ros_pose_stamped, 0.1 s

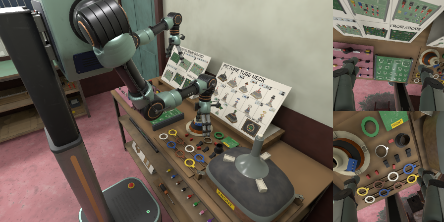R 479 -210 135, -12 -7 -99, -44 -89 12, 126, tips 0 -73 146, 12 72 147, -12 72 147. L 657 238 339, 0 0 -100, 0 -100 0, 126, tips 0 75 145, 12 -74 147, -12 -74 147. Base. Camera -100 -751 760, 46 69 -56, 81 -58 -4
right_pose: {position: {x: 0.4789, y: -0.2096, z: 0.1349}, orientation: {x: 0.971, y: -0.231, z: -0.050, w: 0.048}}
right_gripper: {position: 0.1261}
right_thumb: {thumb_x: 0.0000, thumb_y: -0.0732, thumb_z: 0.1458}
right_index: {index_x: 0.0115, index_y: 0.0721, index_z: 0.1468}
right_middle: {middle_x: -0.0115, middle_y: 0.0723, middle_z: 0.1467}
left_pose: {position: {x: 0.6567, y: 0.2379, z: 0.3386}, orientation: {x: -1.000, y: 0.000, z: 0.001, w: 0.001}}
left_gripper: {position: 0.1261}
left_thumb: {thumb_x: 0.0000, thumb_y: 0.0751, thumb_z: 0.1454}
left_index: {index_x: 0.0115, index_y: -0.0741, index_z: 0.1465}
left_middle: {middle_x: -0.0115, middle_y: -0.0741, middle_z: 0.1465}
base: {forward: 0.0000, left: 0.0000, turn_left: 0.000}

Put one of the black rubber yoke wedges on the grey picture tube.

right_pose: {position: {x: 0.4784, y: -0.2107, z: 0.1030}, orientation: {x: 0.969, y: -0.235, z: -0.054, w: 0.045}}
right_gripper: {position: 0.1067}
right_thumb: {thumb_x: 0.0000, thumb_y: -0.0630, thumb_z: 0.1455}
right_index: {index_x: 0.0115, index_y: 0.0611, index_z: 0.1468}
right_middle: {middle_x: -0.0115, middle_y: 0.0603, middle_z: 0.1467}
left_pose: {position: {x: 0.6567, y: 0.2376, z: 0.3386}, orientation: {x: -1.000, y: 0.000, z: 0.001, w: 0.000}}
base: {forward: -0.0002, left: 0.0000, turn_left: -0.001}
